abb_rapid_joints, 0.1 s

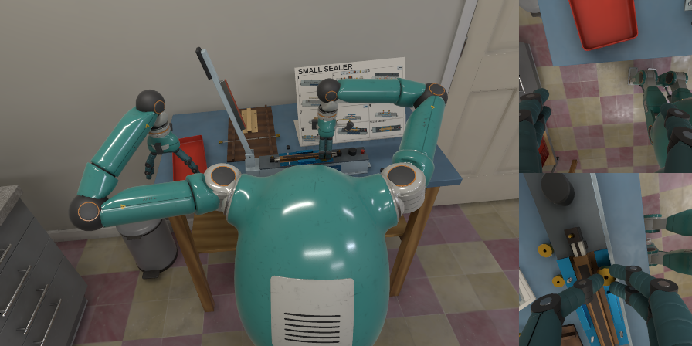R joints 127 56 -66 122 112 -95 -81, 368 -60 96, -1 1 -100, -100 4 1, 5, tips 0 -11 144, 12 12 146, -12 12 146. L joints 127 147 -55 137 -45 115 -60, 183 404 173, 0 0 -100, 0 -100 0, 126, tips 0 75 145, 12 -74 147, -12 -74 147. Torso joints 356. Base. Camera -554 28 826, 74 11 -66, 8 -99 -8
T_ROB_R: MoveAbsJ [126.9,56.3,-65.6,122.4,111.8,-95.3,-80.8], vmax, fine, tool0;
T_ROB_R: g_MoveTo 5.5;
T_ROB_R: Set_thumb [0.0,-10.6,143.9];
T_ROB_R: Set_index [11.5,12.3,146.4];
T_ROB_R: Set_middle [-11.5,11.7,145.9];
T_ROB_L: MoveAbsJ [127.3,146.6,-55.4,137.0,-45.3,115.3,-60.1], vmax, fine, tool0;
T_ROB_L: g_MoveTo 126.1;
T_ROB_L: Set_thumb [0.0,75.1,145.5];
T_ROB_L: Set_index [11.5,-74.0,146.6];
T_ROB_L: Set_middle [-11.5,-74.0,146.6];
Set_torso [355.7];
Set_base [0.0,0.0,0.0];

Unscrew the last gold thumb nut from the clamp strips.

T_ROB_R: MoveAbsJ [123.7,55.0,-62.3,122.3,110.6,-97.6,-110.2], vmax, fine, tool0;
T_ROB_R: g_MoveTo 0.0;
T_ROB_R: Set_thumb [0.0,-5.0,141.8];
T_ROB_R: Set_index [11.5,6.1,144.2];
T_ROB_R: Set_middle [-11.5,6.5,143.8];
T_ROB_L: MoveAbsJ [127.4,146.6,-55.5,136.9,-45.3,115.2,-60.1], vmax, fine, tool0;
Set_base [-0.1,0.2,0.0];
